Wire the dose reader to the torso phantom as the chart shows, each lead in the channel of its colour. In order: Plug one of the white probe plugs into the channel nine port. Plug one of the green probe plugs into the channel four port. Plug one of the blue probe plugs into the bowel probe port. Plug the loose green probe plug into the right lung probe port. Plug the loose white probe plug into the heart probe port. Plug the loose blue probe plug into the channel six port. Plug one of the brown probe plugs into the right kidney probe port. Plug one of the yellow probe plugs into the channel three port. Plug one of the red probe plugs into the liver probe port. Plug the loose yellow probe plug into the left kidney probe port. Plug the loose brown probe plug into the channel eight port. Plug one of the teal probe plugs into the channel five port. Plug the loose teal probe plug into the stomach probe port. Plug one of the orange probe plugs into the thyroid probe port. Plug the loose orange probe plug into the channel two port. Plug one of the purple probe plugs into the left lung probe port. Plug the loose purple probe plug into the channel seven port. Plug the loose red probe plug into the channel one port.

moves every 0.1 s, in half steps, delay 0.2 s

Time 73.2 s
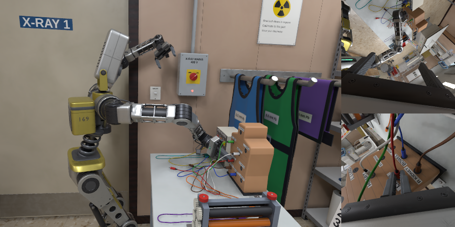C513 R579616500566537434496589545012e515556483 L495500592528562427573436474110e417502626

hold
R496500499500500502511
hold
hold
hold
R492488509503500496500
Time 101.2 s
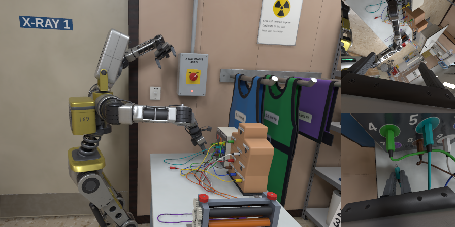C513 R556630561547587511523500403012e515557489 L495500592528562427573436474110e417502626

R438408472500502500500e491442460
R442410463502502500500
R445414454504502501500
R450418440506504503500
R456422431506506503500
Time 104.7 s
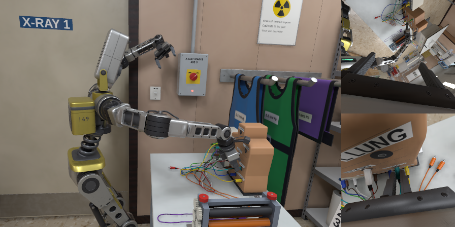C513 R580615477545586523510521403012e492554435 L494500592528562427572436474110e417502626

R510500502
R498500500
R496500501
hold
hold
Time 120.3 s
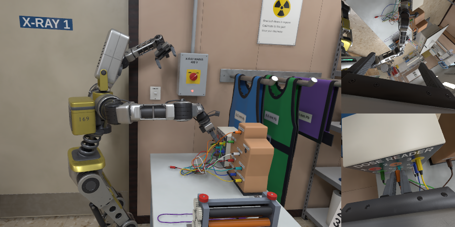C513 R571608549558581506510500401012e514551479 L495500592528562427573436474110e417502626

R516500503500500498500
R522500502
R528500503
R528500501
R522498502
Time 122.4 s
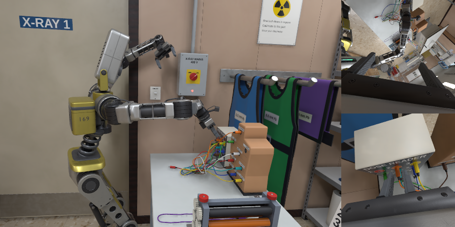C513 R568596546560580506510501401023e512546474 L495500592528562427573436474110e417502626

R466422408499506504500
R475438394499506504500
R483454383499506506500
R488470376501506506500
R493484373501508506500
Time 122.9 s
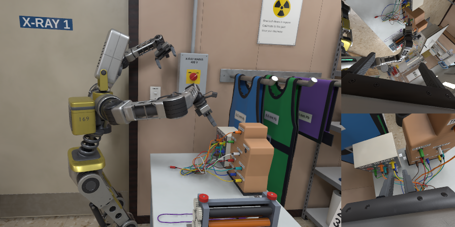C513 R560576520558581504505501400023e503542452 L495500592528562427573436474110e417502626

R499498372499508504500
R503508372499508504500
R507520373499508506500
R510530376499508506500
R512540380499506504500
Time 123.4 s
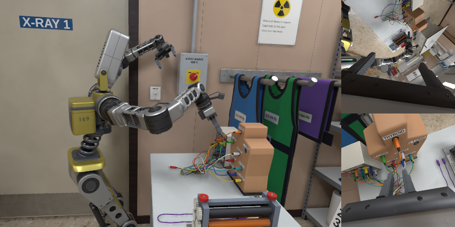C513 R560576485554584500498502400023e487552431 L495500592528562427573436474110e417502626

R511546382499506504500
R512556386499508504500
R516564391499508504500e461526481
R517574397499506504500e468524486
R517580406500506502500e475518491
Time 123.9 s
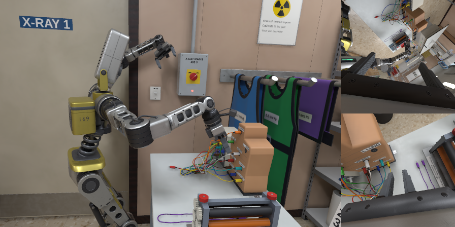C513 R563590454550586497492501400023e474560422 L495500592528562427573436474110e417503626

R516590413500506502500
R514598423500506502500
R513608437
R514610454
R509596471
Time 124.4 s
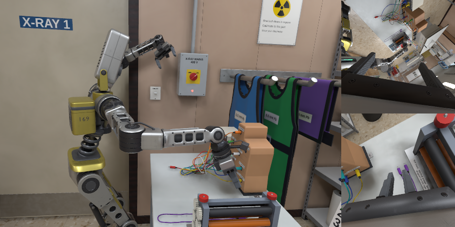C513 R568616431548587495487501401023e470562421 L495500592528562427573436474110e417502626

R504574487500502500500
R502542498
R502514502500500500500
hold
hold
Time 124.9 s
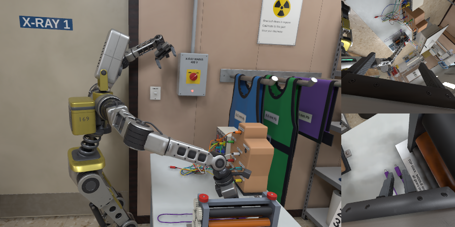C513 R569633427548587494487501401023e475561423 L495500592528562427573436474110e417502626

hold
hold
R500500502
hold
R500500502
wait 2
R504516499500498500500
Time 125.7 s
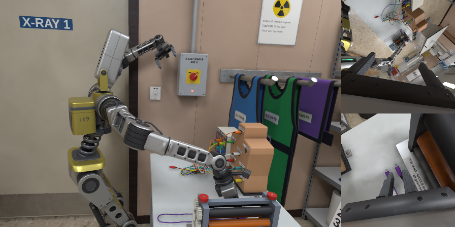C513 R569633427548587494487501401023e475561423 L495500592528562427573436474110e417502626

R507530497498496500500
R504532499498496500500
R502526498
R500516500
R500508500
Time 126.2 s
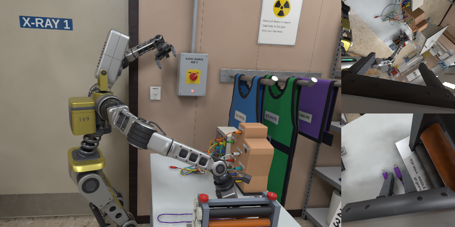C513 R570639427548587495489500401023e478561425 L495500592528562427573436474110e417502626

hold
hold
R500500500500500500478
hold
hold
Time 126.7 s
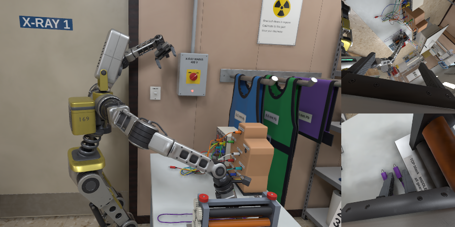C513 R570640427548587495489500401020e479561425 L495500592528562427573436474110e417502626

hold
R500496500
R495476503
R490450510
R487428526
R488414543502498500500
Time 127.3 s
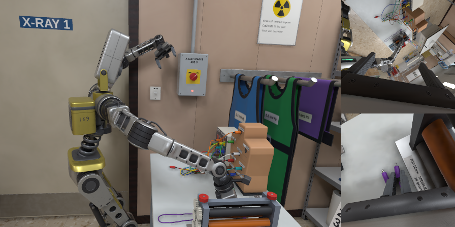C513 R569636427548587494489500401011e475561423 L495500592528562427573436474110e417502626

R492412557506494501500
R494416566510490502500
R499420575516484501500
R502422580522478500500
R505426582522478500500
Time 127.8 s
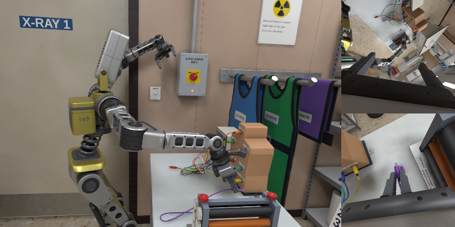C513 R567613441548588502495505400011e471561421 L495500592528562427573436474110e417502626

R511430585518480499500
R519436587512488500500
R526446580
R536468561
R539490542
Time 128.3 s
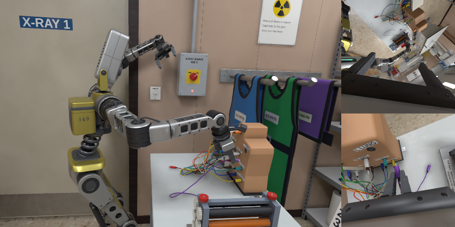C513 R570594464546586523510521403011e480557426 L495500592528562427573436474110e417502626

R527500521
hold
hold
hold
hold
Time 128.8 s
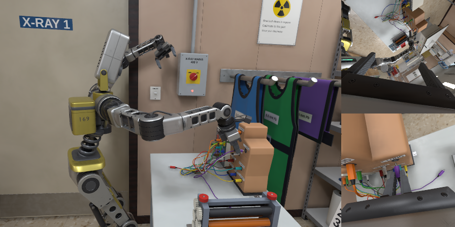C513 R576592472546586523510521403011e486555430 L495500592528562427573436474110e417502626

hold
R500500498
hold
hold
hold
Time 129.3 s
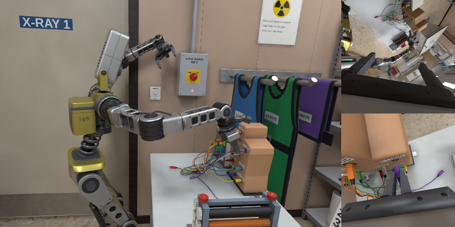C513 R576592472546586523510521403011e485555430 L495500592528562427573436474110e417502626

R504500501
R508500501500498498500
R514500502
R516500501
R520500502
R526498503
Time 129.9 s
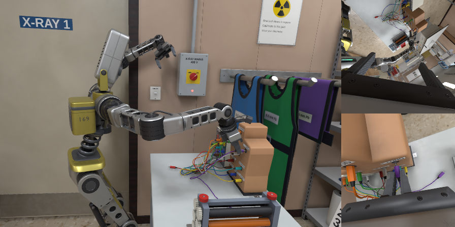C513 R578592472547585524511521403011e487555431 L495500592528562427573436474110e417502626

R526500501e516488515
R520500502
R508500499
R496500497
R494500499
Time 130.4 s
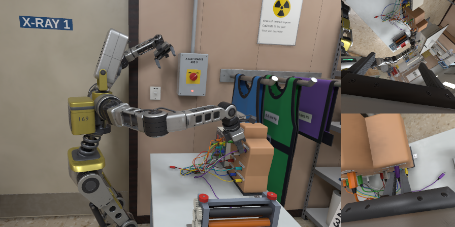C513 R580591472545586524511521403011e489553433 L494500592528562427572436474110e417502626

hold
R496500499
hold
R496500499500500502511
hold
hold
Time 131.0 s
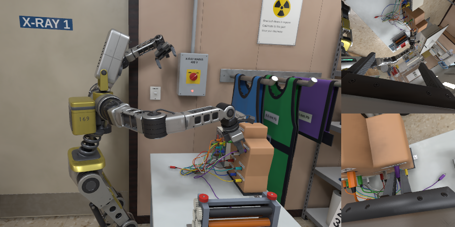C513 R580592472547585524511521403011e488554432 L495500592528562427573436474110e417502626

hold
R498496500
R491472494498502500500
R480446484498506500500
R474424467494518499500
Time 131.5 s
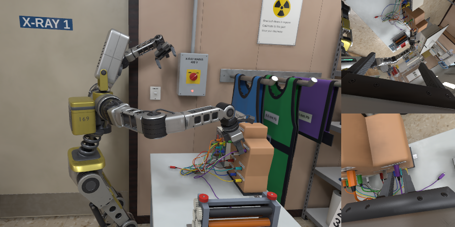C513 R579591472546586523511521403022e487554431 L495500592528562427573436474110e417502626

R471422448488530500500
R473460424484542499500
R476512406482548497500
R484560410481550494500
R491590427481552491500
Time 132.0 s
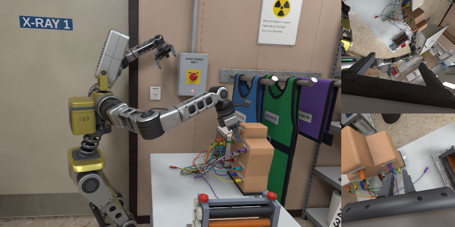C513 R572576458551586502485511402022e482555427 L495500592528562427573436474110e417502626

R496604446482550487500
R498608457482548487500
R500608465482544485500
R501608474485538483500
R502610480488532486500
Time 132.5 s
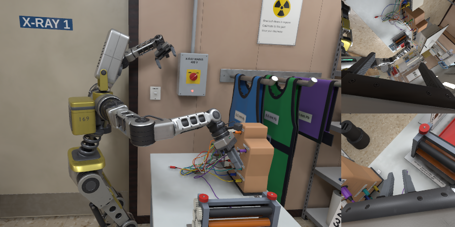C513 R570602441551577463442499418022e480558426 L495500592528562427573436474110e417502626

R503608484490524488500e545504531
R502590488495514493500e538504527
R501564494e527504519
R500534498
R502510500
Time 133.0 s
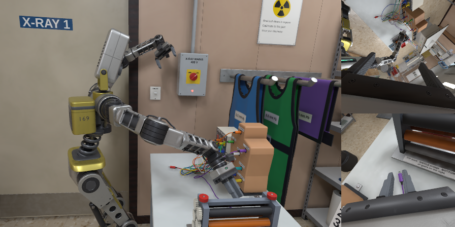C513 R571629436549568445425499433022e489560433 L495500592528562427573436474110e417502626

hold
hold
R503516496500496500500
R503530494500492500500
R503532496
